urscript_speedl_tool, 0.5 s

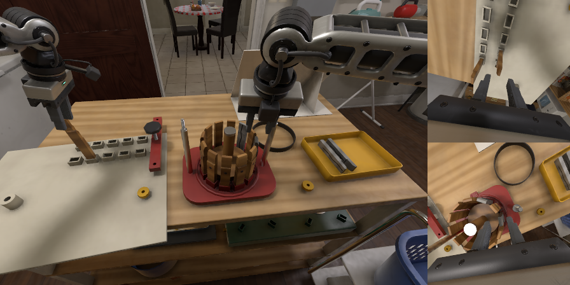R 108 273 333, 3 97 25, 99 0 -12, 35. L -392 286 379, -25 97 -5, 19 0 -98, 36. Base. Head 5 44. Camera 462, 0 70 72, 100 0 0

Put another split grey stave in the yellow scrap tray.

speedl(in_tool([0.000, 0.000, 0.000, 0.00, 0.00, 0.00]), a=5) # right
rq_move(174) # right
speedl(in_tool([-0.001, 0.000, 0.004, 0.00, 0.00, 0.00]), a=5) # left
rq_move(172) # left
set_base([0.000, 0.000, 0.000])
set_head([0.00, 0.00])
